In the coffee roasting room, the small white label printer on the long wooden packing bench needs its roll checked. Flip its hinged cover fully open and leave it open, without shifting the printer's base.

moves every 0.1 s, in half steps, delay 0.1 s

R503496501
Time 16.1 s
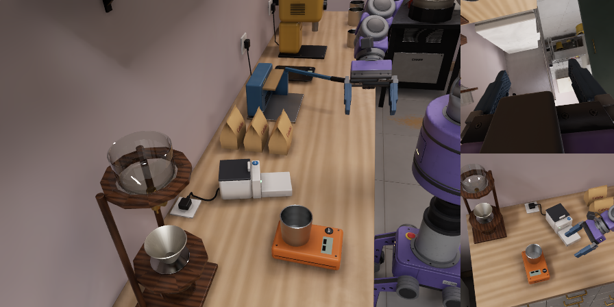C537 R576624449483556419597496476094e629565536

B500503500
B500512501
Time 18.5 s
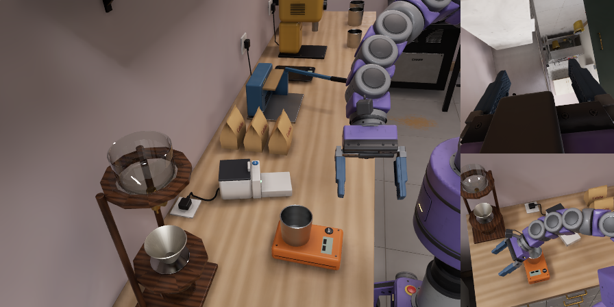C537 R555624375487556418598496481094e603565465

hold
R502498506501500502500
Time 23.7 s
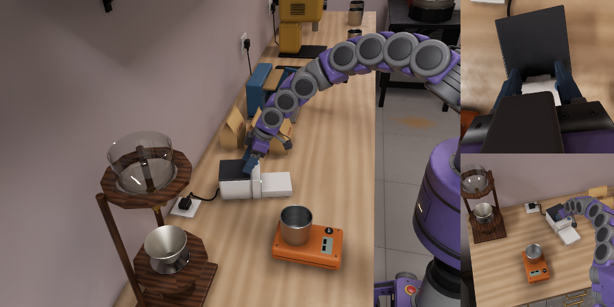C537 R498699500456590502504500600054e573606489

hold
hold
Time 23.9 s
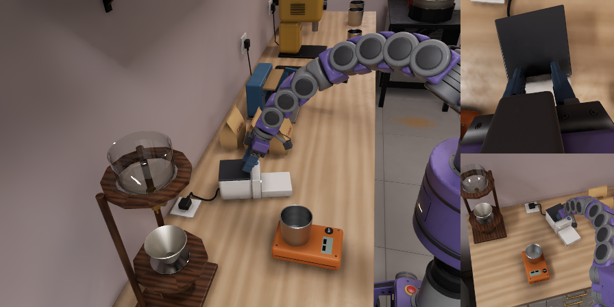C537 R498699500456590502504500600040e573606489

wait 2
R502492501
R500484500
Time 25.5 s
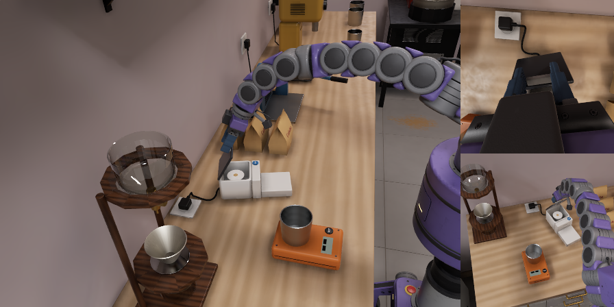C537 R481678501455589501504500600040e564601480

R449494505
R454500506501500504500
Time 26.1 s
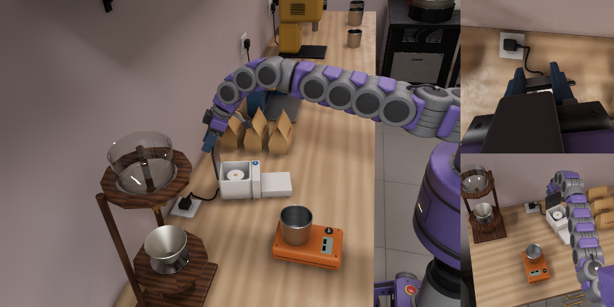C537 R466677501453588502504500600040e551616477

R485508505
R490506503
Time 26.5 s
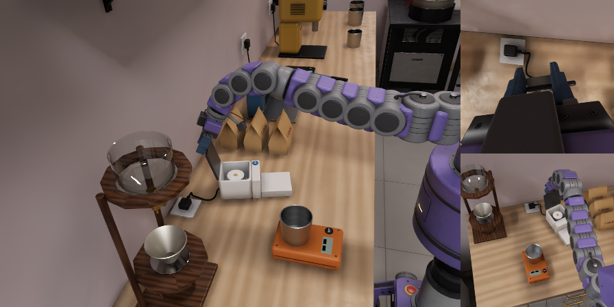C537 R462678501453588502504500600040e547624478

hold
hold
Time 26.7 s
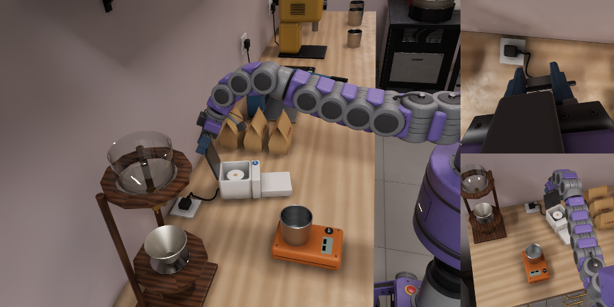C537 R462678501453588502504500600040e546625479

hold
R501500504499500502515
R501498504499500502540
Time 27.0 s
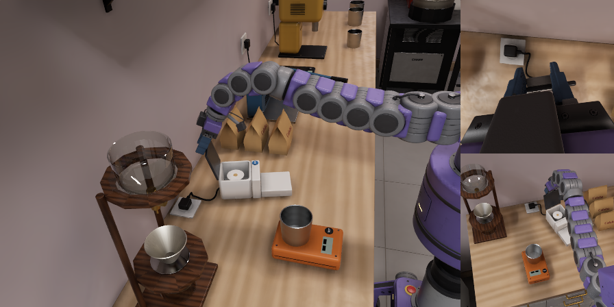C537 R462678501453588502504500600040e546625479

R501494504500500500540
R505486503500502500540
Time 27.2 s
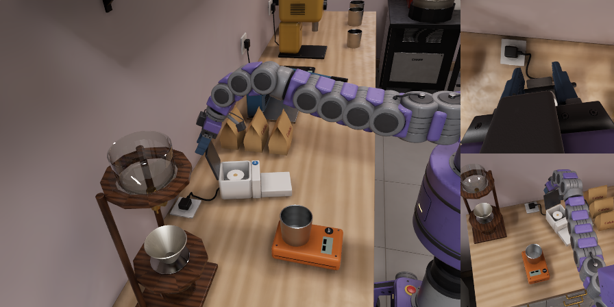C537 R461678501453588501503500600051e547624479

R511474501500500500534
R517462501
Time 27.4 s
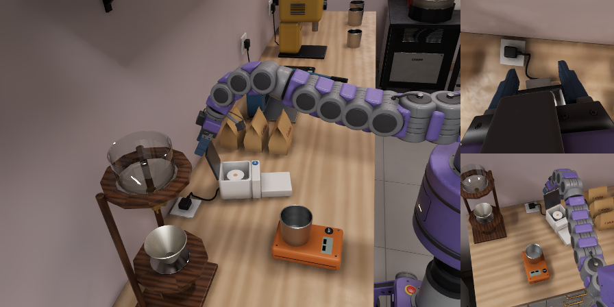C537 R461677501453588502504500600069e546624479

R532450501e515470487
R548442500
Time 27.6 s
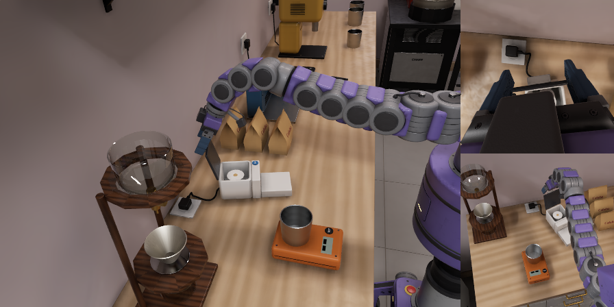C537 R462674501453588501503500600087e547621479

R560446498
R569458500
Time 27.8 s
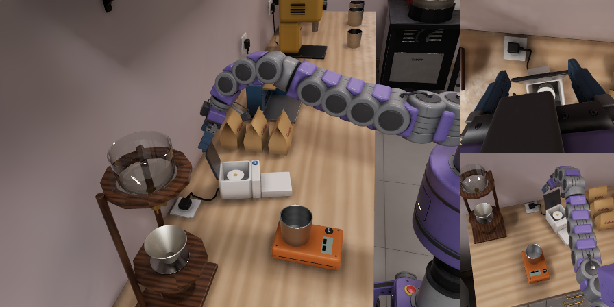C537 R467668501453588501503500600094e551616476

R573466500e546482471
R573470500e547480475
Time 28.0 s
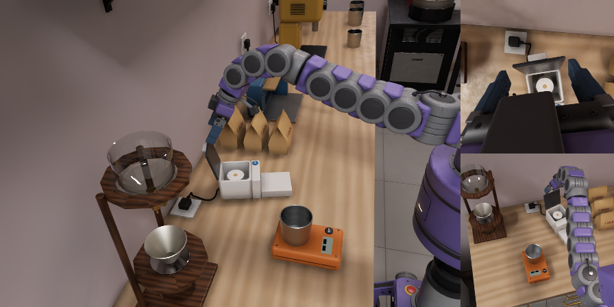C537 R474663501452588501503500600094e556612472

R561480500e543472483
R546484499e532466490
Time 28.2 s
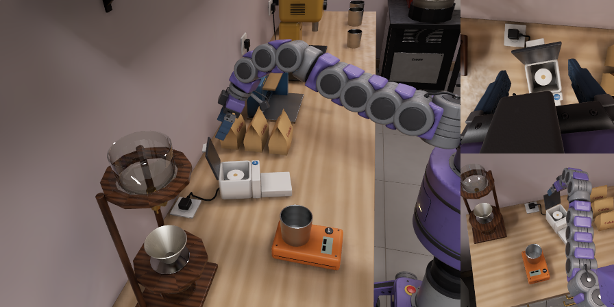C537 R482660501452588502504500600094e562610469

R527494500e515482495
Re500496500
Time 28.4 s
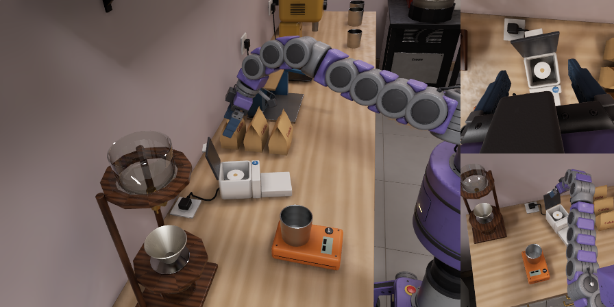C537 R487659500453588502504500600094e567606468

hold
hold
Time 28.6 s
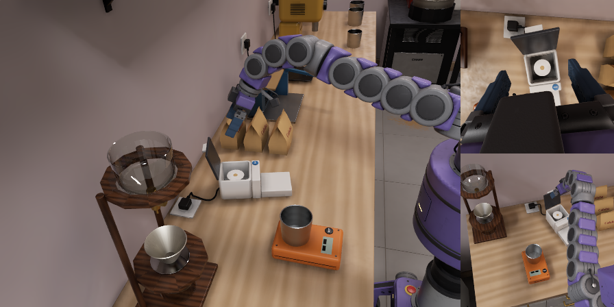C537 R488659500453588502504500600094e567605468

hold
hold
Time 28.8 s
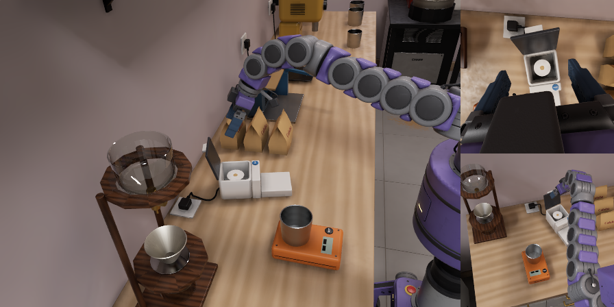C537 R488659500453588502504500600094e567606468

hold
R503496503
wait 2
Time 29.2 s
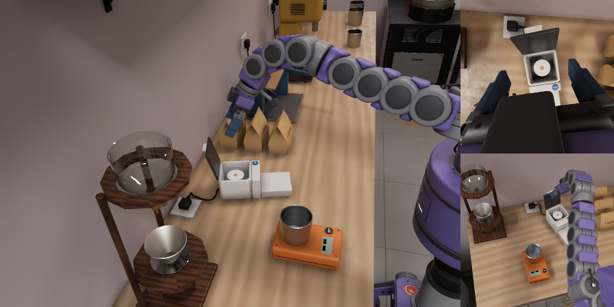C537 R488659501453588502504500600094e567606468

hold
hold
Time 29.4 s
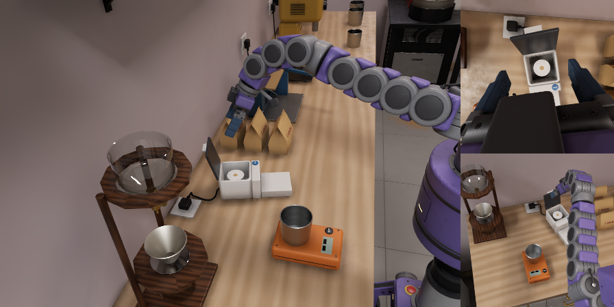C537 R488659501453588502504500600094e567605468

hold
hold
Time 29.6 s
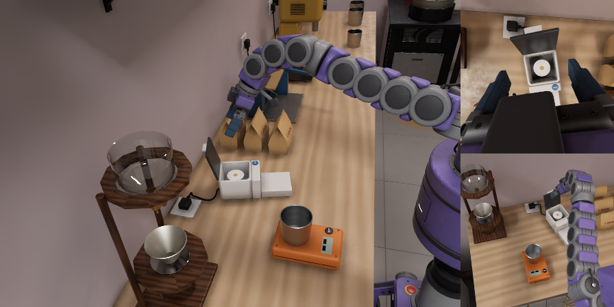C537 R488659501453588502504500600094e567605468

hold
hold
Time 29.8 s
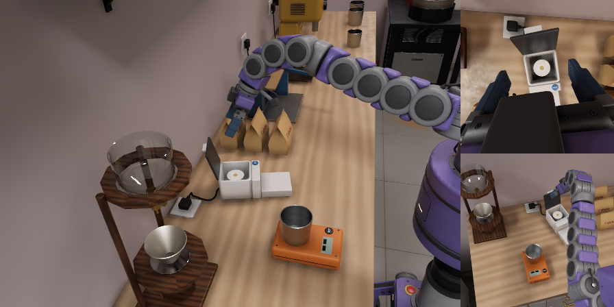C537 R488659501453588502504500600094e567605468

hold
hold
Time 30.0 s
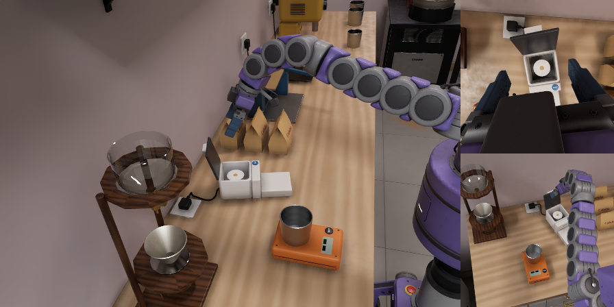C537 R488659501453588502504500600094e567605468

done
